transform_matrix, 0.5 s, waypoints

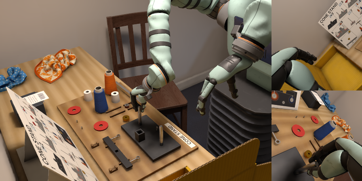R 513 -112 105, 0 1 -100, 38 -93 -1, 6, tips 11 29 105, 20 48 106, 5 47 106. L 500 270 359, 0 0 -100, -100 0 0, 81, tips 13 10 103, 18 -89 104, 3 -90 105. Base. Camera 892 671 747, -36 -76 -54, -88 46 -6
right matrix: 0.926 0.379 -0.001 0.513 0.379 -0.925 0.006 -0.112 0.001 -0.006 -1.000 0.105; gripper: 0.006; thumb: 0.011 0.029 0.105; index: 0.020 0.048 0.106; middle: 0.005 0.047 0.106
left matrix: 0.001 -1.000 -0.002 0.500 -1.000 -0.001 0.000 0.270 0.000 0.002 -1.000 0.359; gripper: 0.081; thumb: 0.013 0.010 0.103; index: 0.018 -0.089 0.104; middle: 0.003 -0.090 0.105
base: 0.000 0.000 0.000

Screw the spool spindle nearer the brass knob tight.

right matrix: 0.625 0.781 0.002 0.514 0.781 -0.625 0.001 -0.112 0.002 0.001 -1.000 0.104; gripper: 0.017; thumb: 0.011 0.024 0.105; index: 0.020 0.052 0.106; middle: 0.005 0.054 0.106
left matrix: 0.001 -1.000 -0.002 0.500 -1.000 -0.001 -0.001 0.270 0.001 0.002 -1.000 0.359
